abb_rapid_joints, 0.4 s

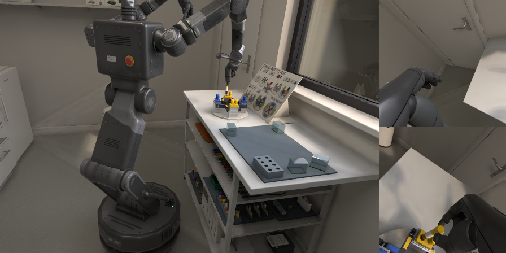R joints -38 140 -9 106 48 13 69, 449 -374 1004, 0 0 -100, 89 46 0, 3, tips 15 34 124, 16 60 126, 7 45 63, -10 42 56, -22 42 51. L joints 106 -4 -57 68 55 -111 59, 500 -69 1338, 0 0 -100, -100 0 0, 96, tips 15 12 123, 21 -106 124, 4 -106 125, -13 -107 122, -28 -104 102. Torso joints 376. Base. Camera -1015 -754 1367, 84 36 -41, 41 -91 4
T_ROB_R: MoveAbsJ [-37.7,140.1,-9.3,105.8,48.1,12.7,68.7], vmax, fine, tool0;
T_ROB_R: g_MoveTo 3.5;
T_ROB_R: Set_thumb [15.5,34.2,124.2];
T_ROB_R: Set_index [15.9,60.3,125.7];
T_ROB_R: Set_middle [6.8,45.1,62.6];
T_ROB_R: Set_ring [-10.0,42.4,56.1];
T_ROB_R: Set_little [-22.0,42.2,50.6];
T_ROB_L: MoveAbsJ [106.2,-3.7,-56.8,67.7,55.3,-110.6,58.7], vmax, fine, tool0;
T_ROB_L: g_MoveTo 96.0;
T_ROB_L: Set_thumb [15.1,12.0,123.1];
T_ROB_L: Set_index [21.1,-105.7,124.2];
T_ROB_L: Set_middle [4.0,-106.2,125.3];
T_ROB_L: Set_ring [-12.5,-106.9,121.5];
T_ROB_L: Set_little [-28.1,-104.4,102.2];
Set_torso [376.2];
Set_base [0.0,0.0,0.0];

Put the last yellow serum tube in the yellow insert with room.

T_ROB_R: MoveAbsJ [-40.2,134.8,-6.1,105.1,47.4,10.0,65.3], vmax, fine, tool0;
T_ROB_R: g_MoveTo 0.0;
T_ROB_R: Set_thumb [16.9,46.0,120.4];
T_ROB_R: Set_index [17.6,49.1,122.3];
T_ROB_R: Set_middle [6.7,45.3,63.2];
T_ROB_R: Set_ring [-10.5,41.7,56.7];
T_ROB_R: Set_little [-21.6,42.3,50.5];
T_ROB_L: MoveAbsJ [106.2,-3.7,-56.8,67.7,55.3,-110.6,58.6], vmax, fine, tool0;
